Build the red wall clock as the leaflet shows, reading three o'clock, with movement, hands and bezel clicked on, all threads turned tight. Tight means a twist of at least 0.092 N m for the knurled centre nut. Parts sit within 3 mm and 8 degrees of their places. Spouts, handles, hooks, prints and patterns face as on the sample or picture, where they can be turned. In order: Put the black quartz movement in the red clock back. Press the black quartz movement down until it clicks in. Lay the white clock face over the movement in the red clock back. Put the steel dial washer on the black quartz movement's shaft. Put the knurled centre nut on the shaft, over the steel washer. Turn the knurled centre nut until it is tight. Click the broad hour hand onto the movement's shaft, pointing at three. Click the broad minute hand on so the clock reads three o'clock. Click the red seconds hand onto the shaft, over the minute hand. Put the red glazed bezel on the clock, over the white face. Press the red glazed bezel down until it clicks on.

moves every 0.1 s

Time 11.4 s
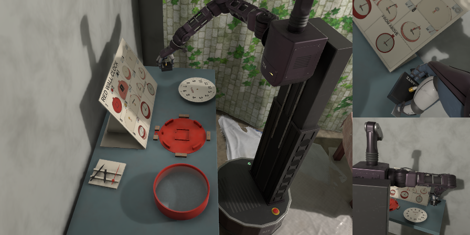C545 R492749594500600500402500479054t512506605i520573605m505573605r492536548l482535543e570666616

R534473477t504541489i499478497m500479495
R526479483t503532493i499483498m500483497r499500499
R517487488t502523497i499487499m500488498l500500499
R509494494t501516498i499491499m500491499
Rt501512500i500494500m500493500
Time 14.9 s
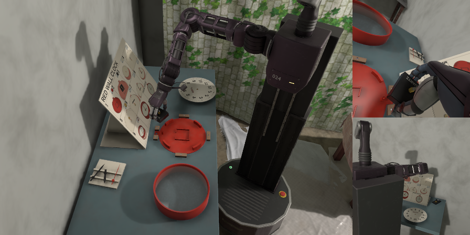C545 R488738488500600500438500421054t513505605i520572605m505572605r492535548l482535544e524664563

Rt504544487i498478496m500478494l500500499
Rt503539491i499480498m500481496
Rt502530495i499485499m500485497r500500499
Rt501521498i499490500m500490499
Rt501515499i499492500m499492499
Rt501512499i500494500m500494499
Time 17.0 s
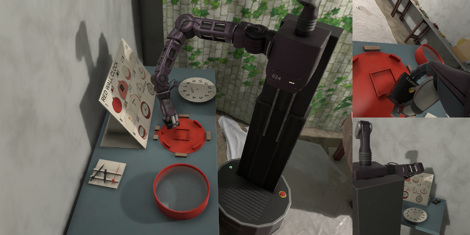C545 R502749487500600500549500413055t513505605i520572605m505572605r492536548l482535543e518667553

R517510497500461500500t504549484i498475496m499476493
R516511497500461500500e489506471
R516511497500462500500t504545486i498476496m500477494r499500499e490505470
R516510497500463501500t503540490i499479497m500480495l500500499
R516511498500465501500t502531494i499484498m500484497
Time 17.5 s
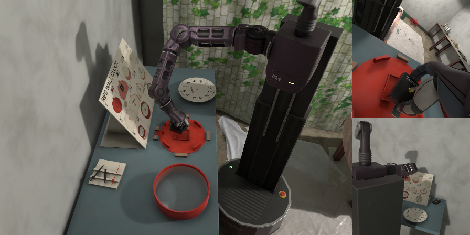C545 R511755486500600500594500466055t513505605i520573605m505573605r491536547l482535543e513671538

R513512498500470500500t501522497i499488499m500489498r500501499
R510513498501477500500t500516499i499491500m500491499
R506511499501487500500t500513499i500494500m500494499
R504508500500494500500t500510500i500495500m500495499
R502504501t500515499i500494500m500494499r500499501l500500501
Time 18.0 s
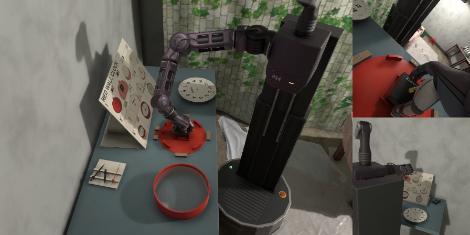C545 R514761485501600500600499495057t513503604i520573605m505573605r491537547l482535542e512675529

Rt501526497i499488499m500488498r500499502
Rt503541491i498480498m500481496
Rt505549485i498475496m499476494
Rt504547486i498476496m499477494r500500499
Rt504545487i499477496m499478494
Rt503541489i499479497m500480495l500500499
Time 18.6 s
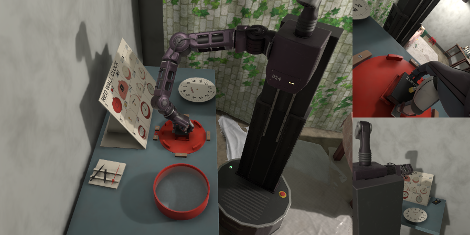C545 R514761485500600500600500495054t513505605i520572605m505572605r491536548l481535543e512675529

Rt502533493i499483498m500484496r500501499
Rt502524497i499488499m500488498
R501499500t501518499i499491500m500491499
Rt501514499i499494500m500493499
Rt501511500i500495500m500495500
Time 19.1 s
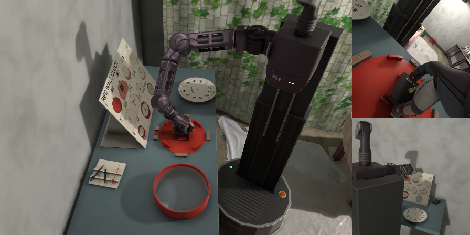C545 R514761486500600500600500495056t513504604i520572605m505572605r492536547l481535543e512675529

R502501500t501514500r500499501l501500501
R503504501t501526497i499488499m500489498r500499502l501500502
R503507501500501501500t503540491i498481498m499481496
R503510501t504549484i498475496m499476493
R503509501m499476493r500500499l500500499
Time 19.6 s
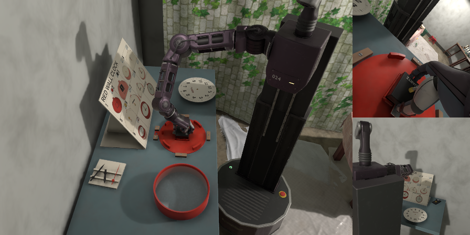C545 R515764486500600500600500494054t513506605i519573605m505573605r492536549l482535544e512676529

R502506500t504546485
R501504500t503542488i499477497m500478494r500501498
Rt502535493i499481498m500482496
Rt501526496i499486499m500487497
Rt501518498i499490499m500490498
Rt501514499i499492500m500492499
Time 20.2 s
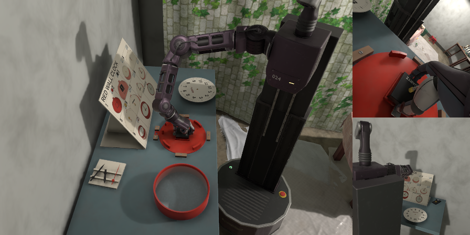C545 R515766486500600500600500494056t513505604i520573605m505573605r492536547l482535543e512677528

Rt500507500i500496500m500496500
Rt500501500i501500500m500500501
Rt500499500i500502500m500502500
Rt500497500i500504500m500504500
R501499500t500491499i500508500m500508499r500500501l500500501
Rt500494500i500507500m500507500r500498505l500499503
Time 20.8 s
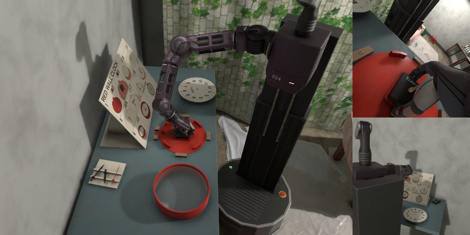C545 R515766486500600500600500494068t513498604i520579605m505579605r492536548l482535543e512677528

Rt500498500i500501500m500502500r500499503
Rt500503500i500497500m500497500r500498505l501498504
Rt500504500r500499504l500500503
Rr500499504
Rr500500502l500500501
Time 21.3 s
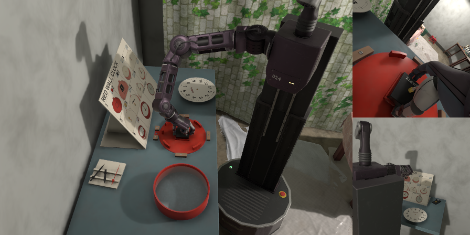C545 R515766486500600500600500494065t513500604i520578605m505578605r492534554l481534548e512677528

R501499500r500500502l501499502
R501497500t500501500r500500501
R501494499
R501492499t500514500i500488500m500488500
R500490499501500500500
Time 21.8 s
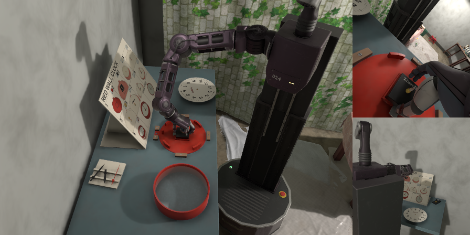C545 R515764486499600500600501494060t513503604i520576605m505576605r492534555l482533550e512676529

R500491499t500512500i500489500m500488500e499494499
Rt500504500i499500500m500499500
Rt500505500i499500500m500498499r500500498l500500499
Rt501510499i499496500m500495499l500500498
R502501500t500501500i500496500m500496500r500500501l500500501
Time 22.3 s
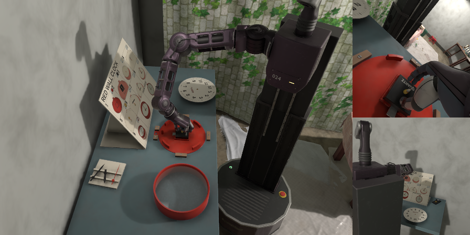C545 R515762486500600500600500494033t513519604i519565606m505564605r492534554l482533549e512674529

Rt501513497i500492499m500492499r499500500l500501500
R501502500t499495501i501499500m500501501r500500501l500500501
R501504500
R501507500
R501508500
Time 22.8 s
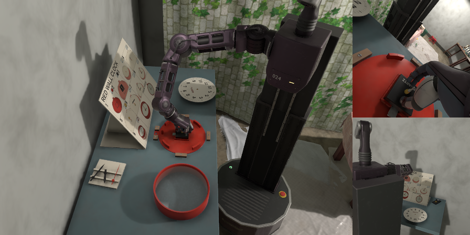C545 R515763486500600500600500494032t513518604i520562605m505562605r492534555l482533550e512675528

R501510500t500496500i500502500
R500512500t500496500
R499513500t500496500i500504500
R499513500i500504501m500504501
Rt500496501i500505501
Rm500505501
Rt500495502i500506502m500505502
R500511500t500492501i499508502m500508502
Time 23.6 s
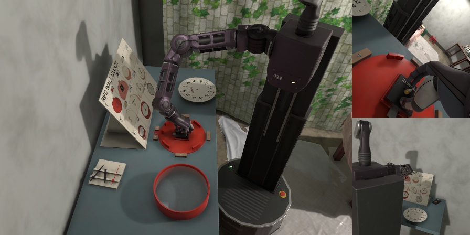C545 R515763486499600500600501494032t513517604i520562605m505562604r492534555l482533550e512676527

R500509500t500491501i499509502m500508502
R500503500t500490501i499510501m500508502
R500494500t500490501i500511501m500508502
R501484499t500496500i500510500
R502475499500501500500t500503500i501500500m500500499
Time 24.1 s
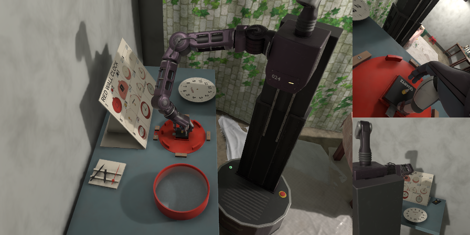C545 R514759486500600501600500494051t513508605i520572606m505571607r492534555l482533550e512674530

R503475500t500505500i500495500m500496499
R502481500i500494500m500495499
R500489500
hold
hold
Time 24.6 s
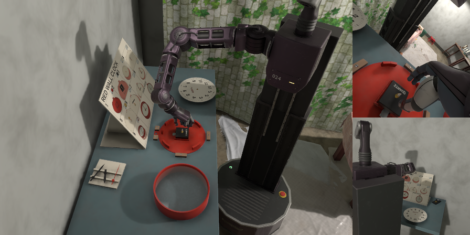C545 R515752486500600500600500493041t513512605i520566606m505566605r492534555l482533550e512671534

hold
R502499500
R502495500e499492498
R501487500e499485498
R501479500e500481501
R501475500e501479503
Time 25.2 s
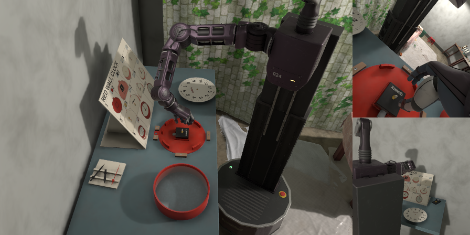C545 R515748486500600500600500493041t513512605i520566606m505566605r492534555l482533550e512665534

R501476500e500478501
R501480500e500481500
R501485500e500484499
R501492500e500488497
hold
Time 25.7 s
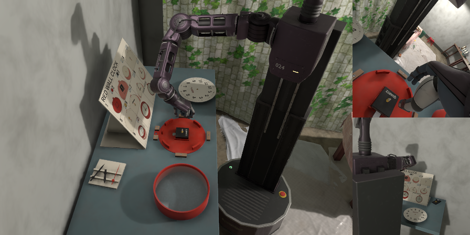C545 R515738486500600500600500493041t513512605i520566606m505566605r492534555l482533550e512656533

hold
hold
hold
R504499503500503503500t500502500i500497500m500497500
R507499507501507506500t500512500i500487500m500488500
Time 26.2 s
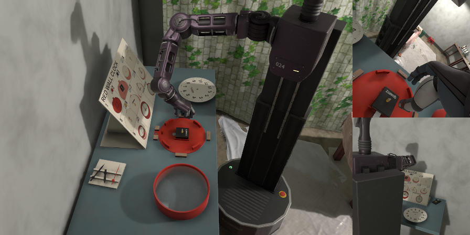C545 R515738486499600501600501492041t513513605i520566606m505566605r492534555l482533550e512655534

R510499514503513510500m500488500
R513501520504518514500t500504499i500498499m500497499
R516503524505523517500t501514496i499493497m500493497r500500499l500500499
R518505526507526518500t500504500i500498500m500497500r500500501l500500501
R519508525509527518500t501516496i499490498m500491498r500500499l500500499
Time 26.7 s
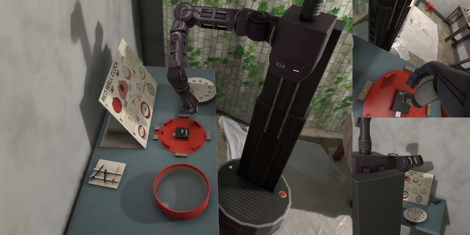C545 R521739498475596513587529460012t513528603i519553604m505553604r492534555l482533549e517652551

R518510525511527517500t503525488i499485495m499487495r500500498l501501498
R517511524513528517500t500498500i501501500m500501500r499500500l501500500
R515513524515528516500t499489503i501506502m500505502r500500501l500500501
R515516524516528514500t499486505
R515518524517528512500l500500501
